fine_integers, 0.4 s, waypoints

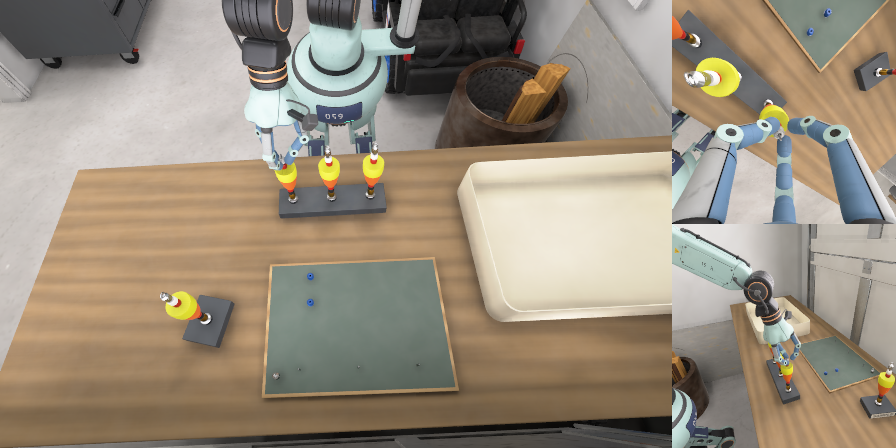R 433 -128 186, 25 -5 -97, 24 -96 12, 13, tips 0 -14 146, 11 7 145, -14 9 146. Base. Camera 842 -24 689, -46 -1 -89, 5 100 -4
43308,-12798,18564,30066,3870,3747,1336,0,-1427,14641,1135,697,14529,-1409,850,14645,0,0,0

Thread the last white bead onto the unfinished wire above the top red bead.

46816,-13557,19259,29888,4116,4153,1295,0,-1564,14640,1226,748,14530,-1453,929,14642,-17,2,0
